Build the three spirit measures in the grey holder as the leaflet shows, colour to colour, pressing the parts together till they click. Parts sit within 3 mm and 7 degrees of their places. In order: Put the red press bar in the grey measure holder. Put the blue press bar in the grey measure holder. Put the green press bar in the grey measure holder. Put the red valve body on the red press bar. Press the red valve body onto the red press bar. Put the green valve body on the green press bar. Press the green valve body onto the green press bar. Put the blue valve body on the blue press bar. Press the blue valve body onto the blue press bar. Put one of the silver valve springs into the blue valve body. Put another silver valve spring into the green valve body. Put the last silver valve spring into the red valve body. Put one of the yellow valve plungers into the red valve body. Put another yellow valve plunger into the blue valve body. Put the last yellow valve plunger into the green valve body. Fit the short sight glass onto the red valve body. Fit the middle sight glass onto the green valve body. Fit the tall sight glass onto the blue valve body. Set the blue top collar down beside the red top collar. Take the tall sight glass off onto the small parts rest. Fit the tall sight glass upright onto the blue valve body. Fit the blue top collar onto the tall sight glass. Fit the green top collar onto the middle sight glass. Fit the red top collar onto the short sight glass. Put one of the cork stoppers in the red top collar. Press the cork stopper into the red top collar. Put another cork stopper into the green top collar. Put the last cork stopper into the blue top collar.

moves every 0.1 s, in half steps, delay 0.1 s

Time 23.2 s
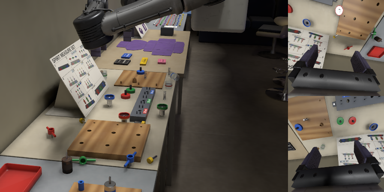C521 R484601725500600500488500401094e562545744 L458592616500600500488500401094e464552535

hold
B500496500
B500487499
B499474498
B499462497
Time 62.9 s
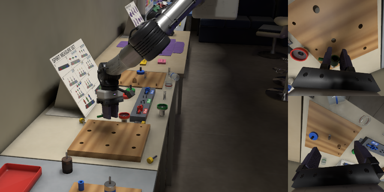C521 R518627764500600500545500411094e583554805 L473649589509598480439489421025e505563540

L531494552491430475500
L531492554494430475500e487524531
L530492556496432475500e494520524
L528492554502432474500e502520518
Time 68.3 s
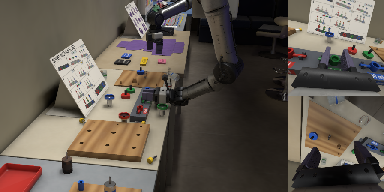C521 R518627764500600500545500411094e583554805 L503654670401501512512499599032e591605614

L528446471495524479500
L545456452491540466500
L558472442486550459500
L561490442483554459500
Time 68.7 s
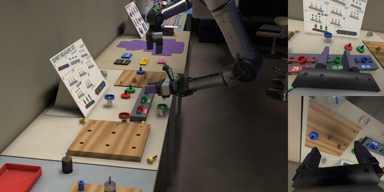C521 R518627763500600500545500411094e583554805 L511645661410525536537500593048e611596600

L558498442479556461500
L552500439474556464500e539466459
L541502439469556465500e509486453
L522504439465554467500e479508444
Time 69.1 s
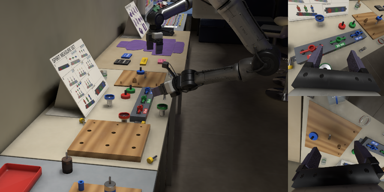C521 R518627763500600500545500411094e583554805 L523644648442555560572500569071e619589590

L501502441464554471500e449526435
L484502441460554476500e417540427
L463500443457554481500
L446500443454554484500
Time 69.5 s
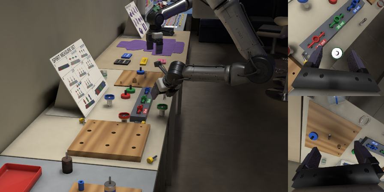C521 R518627763500600500545500411094e583554805 L521644634479580555594500535071e604596575

L425500445453554489500
L408500446455554493500
L397498446453554497500
L395498445453554503500
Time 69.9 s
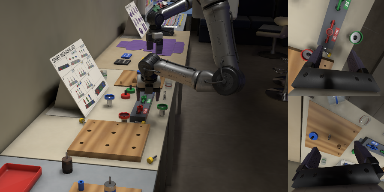C521 R518627763500600500545500411094e583554805 L502644622501596528600500495071e570603565

L402506449458548507500
L417520457465540508500
L446534473478528506500
L473542488489514503500
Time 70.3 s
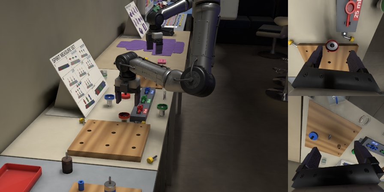C521 R518627763500600500545500411094e583554805 L485648613501600502594500465071e549602562

L493528496
L499510499499500501500
hold
L500500500
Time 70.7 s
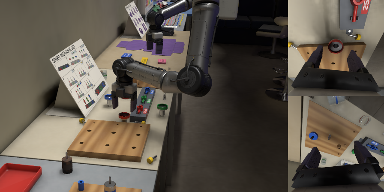C521 R518627763500600500545500411094e583554805 L484651612500600500593500463071e548602562

L501504501e497498494
L499528501
L499552499
L500552500
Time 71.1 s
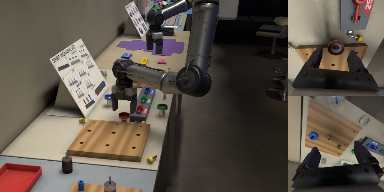C521 R518627763500600500545500411094e583554805 L483657612500600500593500464071e548603563

L501538501
L500520500
hold
hold
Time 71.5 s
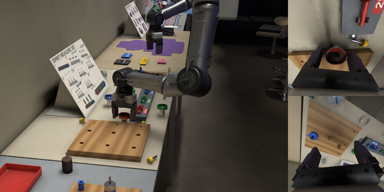C521 R518627764500600500545500411094e583554805 L484663613500600500593500463071e548603564

L500500500500500500460
L500500500500500500460
L500500500500500500460
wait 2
L500500500500500500460
L500500500500500500460
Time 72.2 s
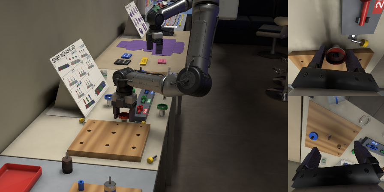C521 R518627764500600500545500411094e583554805 L484663613500600500593500463050e548603564

L500500500500500500490
L500500500500500500490
L500500500500500500490
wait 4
L500476500
L502450504500502500500
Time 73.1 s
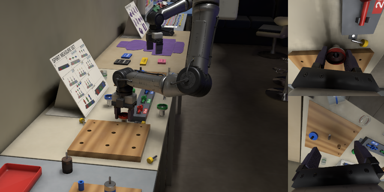C521 R518627764500600500545500411094e583554805 L484662613500600500593500463048e548603564

L509426517500512500500
L521418533500524500500e485490486
L537440560500542500500
L549472579500556500500
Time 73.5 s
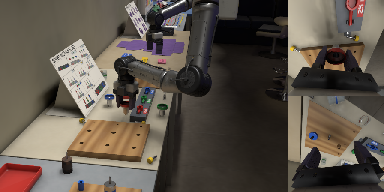C521 R518627763500600500545500411094e583553805 L487647618500600500587500452048e546602562

L555494588501560499500
L550506581501556499500
L536516558500542500500
L525522538500526500500
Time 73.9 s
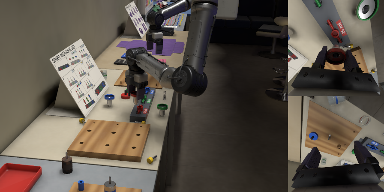C521 R518627764500600500545500411094e583554805 L498646635500600500560500420048e543604568

L512516517500514500500
hold
hold
hold
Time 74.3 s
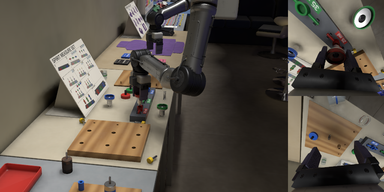C521 R518627763500600500545500411094e583554805 L500649639500600500552500415048e543604569

L501508501
L500518500
L500522500
L500520500
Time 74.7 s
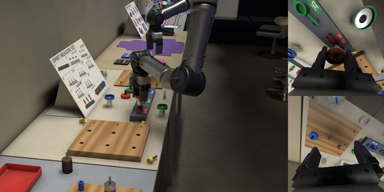C521 R518627764500600500545500411094e583554805 L500651639500600500552500415048e543605570

L500518500
L500516500
L500520500
L503522500
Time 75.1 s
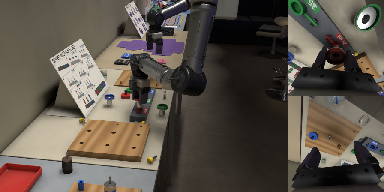C521 R518627763500600500545500411094e583554805 L500653639500600500552500415048e544605570

hold
L503514500
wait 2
L503506500
L503502500500500500510e494498494
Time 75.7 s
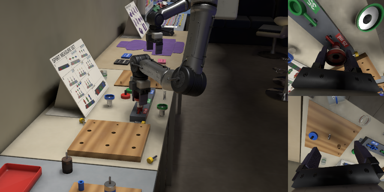C521 R518627763500600500545500411094e583554805 L500654639500600500552500415048e544605570

L503500500501500499509
hold
hold
hold
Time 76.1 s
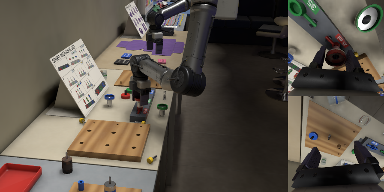C521 R518627764500600500545500411094e583554805 L500654639500600501552500415057e543605569

hold
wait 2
L500486500
L500470500
L500466500
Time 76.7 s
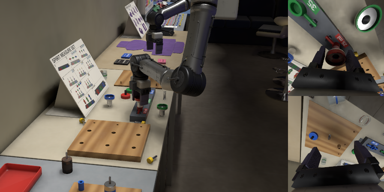C521 R518627764500600500545500411094e583554805 L500652639500600501552500415057e543604569

L500472500
L500484500
hold
hold
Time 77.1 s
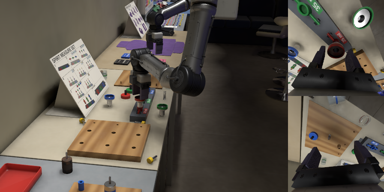C521 R518627764500600500545500411094e583554805 L500647639500600501552500415057e542604569

L500502500499500501480
hold
hold
hold
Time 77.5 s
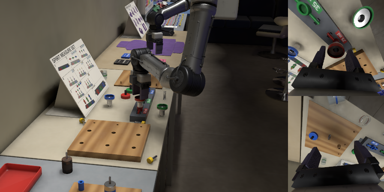C521 R518627764500600500545500411094e583554805 L500647639500600500552500415047e542604569

hold
hold
hold
L500508500
L500516500
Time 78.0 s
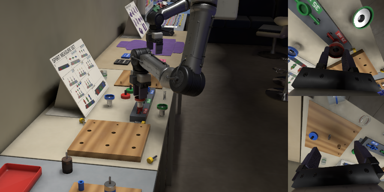C521 R518627763500600500545500411094e583554805 L500647639500600500552500415037e542604569

L500518500
L500522500
L500524500
L501520501
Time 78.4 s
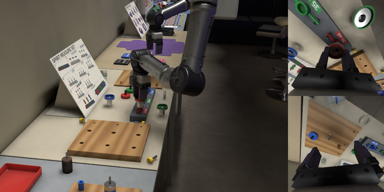C521 R518627763500600500545500411094e583554805 L500649639500600500552500415037e542604569

L501508501
L501496501
L501494501
L500494500
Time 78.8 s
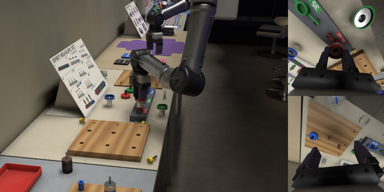C521 R518627764500600500545500411094e583554805 L500648639500600500552500415037e542605569

hold
hold
L514478500500508500534
L533460501500518500500
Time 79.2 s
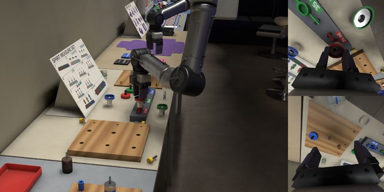C521 R518627764500600500545500411094e583554805 L500647639500600500552500414037e543604569

L566470500500538500500
L593492500499556499500e512486464
L596516500499556499500e513488469
L576532501500546500500e516492477
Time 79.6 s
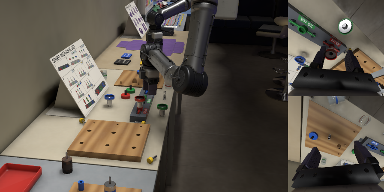C521 R518627763500600500545500411094e583554805 L516642639500600500522500403064e545602562

L550542503501530499500e514496488
L526544502501516499500
L508528500
L501510499
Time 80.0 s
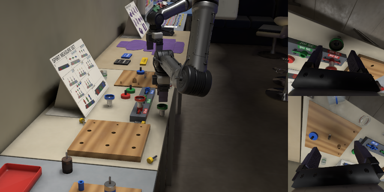C521 R518627764500600500545500411094e583554805 L525651639500600500503500400071e547601561

hold
hold
L500528500
L500554500
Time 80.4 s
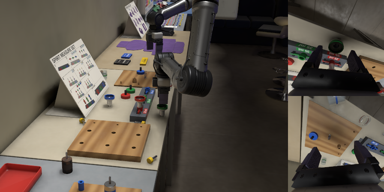C521 R518627763500600500545500411094e583554805 L525652639500600500503500400071e548601561

L501554501
L501538501
L500520500
hold
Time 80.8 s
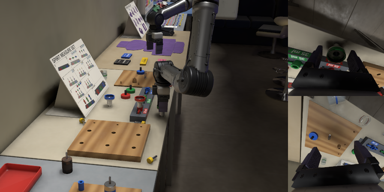C521 R518627764500600500545500411094e583554805 L525662639500600500503500400071e549602562

hold
L500500500500500500460
L500500500500500500460
L500500500500500500460
hold
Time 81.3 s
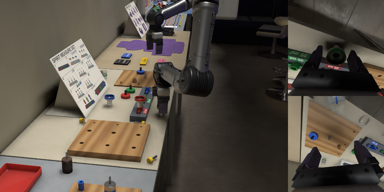C521 R518627763500600500545500411094e583554805 L525663639500600500503500400070e549602562

L500500500500500500460
L500500500500500500460
L500500500500500500460
L500500500500500500490
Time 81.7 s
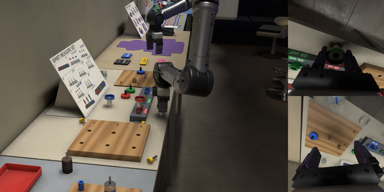C521 R518627764500600500545500411094e583554805 L525663639500600500503500400048e549602562

L500500500500500500490
L500500500500500500490
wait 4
L493476507500502500500
L485452519500506500500
L467440546500514500500
L452440571500524500500e435514563
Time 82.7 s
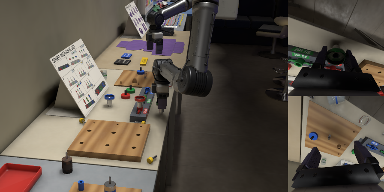C521 R518627763500600500545500411094e583554805 L523656642500600500500500400048e545603566

L443444586500528500500e423514581
L440454589500528500500e425508588
L444470585500528500500
L450486574500524500500
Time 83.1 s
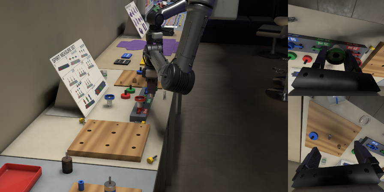C521 R518627763500600500545500411094e583554805 L511645660500600500479500402048e529605584

L466512548500516500500
L484530523500508500500
L496524507
L499508501
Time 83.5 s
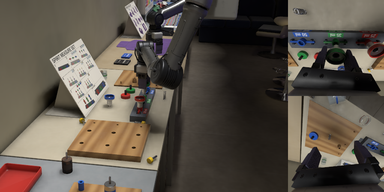C521 R518627763500600500545500411094e583554805 L504648669501600500469500405048e525605591

hold
hold
L500510500
L500518500
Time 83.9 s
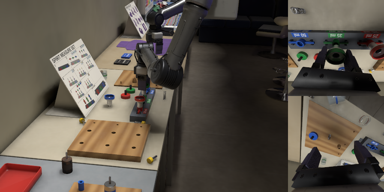C521 R518627763500600500545500411094e583554805 L504649670500600500469500405048e525605591

L501520501
L501520501
L500518500
L500516500
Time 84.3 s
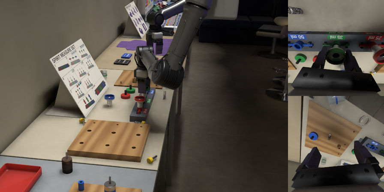C521 R518627764500600500545500411094e583554805 L504653670500600500469500405048e526605591

L500518500
L501522499
hold
L504516498501500499500
